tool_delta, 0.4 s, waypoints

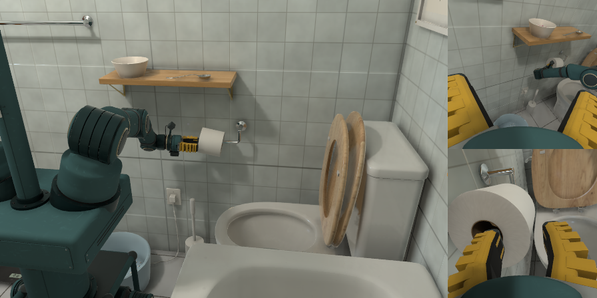R -126 635 1435, 100 9 2, 2 0 -100, 46. L -778 242 1154, 64 21 74, 75 0 -66, 87. Camera 1327, 0 42 91, 100 1 0

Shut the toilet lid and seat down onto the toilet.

R501521514493504501498 L500500500500500500501
